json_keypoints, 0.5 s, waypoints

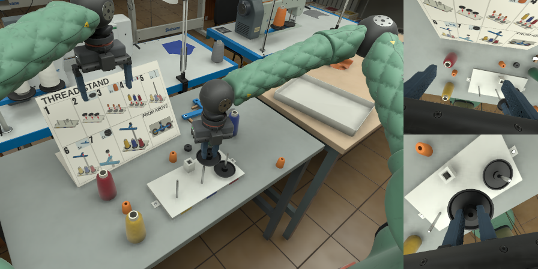R 593 -97 146, 0 0 -100, -34 -94 0, 22. L 795 112 328, 0 0 -100, 0 -100 0, 110. Base. Camera 164 304 745, 57 -48 -67, -59 -80 8
{"right": {"points": [593.5, -97.0, 266.1, 600.4, -77.8, 146.0, 586.1, -117.0, 146.2]}, "left": {"points": [795.6, 112.1, 448.2, 795.3, 47.3, 328.1, 795.2, 177.3, 328.4]}, "base": [0.0, 0.0, 0.000]}

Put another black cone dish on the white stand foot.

{"right": {"points": [590.1, -80.9, 255.8, 596.3, -63.4, 135.8, 583.7, -98.0, 135.8]}, "left": {"points": [795.0, 111.6, 448.8, 795.0, 46.9, 328.6, 794.9, 176.9, 328.9]}, "base": [0.0, 0.0, 0.001]}
